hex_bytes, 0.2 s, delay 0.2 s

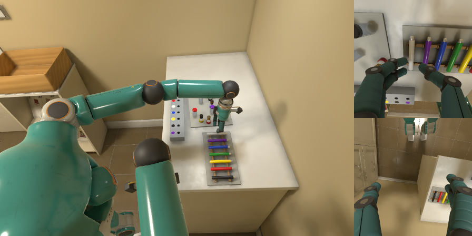R -76 591 219, 0 100 0, -20 0 98, 126, tips 0 -75 146, 12 74 147, -12 74 147. L 134 789 628, -13 99 1, -1 1 -100, 22, tips 0 20 145, 12 -19 146, -12 -19 146. Base. Camera 1670, -6 75 66, 100 7 0

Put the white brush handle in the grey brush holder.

80080080080080080000080080080080080080080080080083B7D490880780A7FCD32800800800800800800800800800800800800
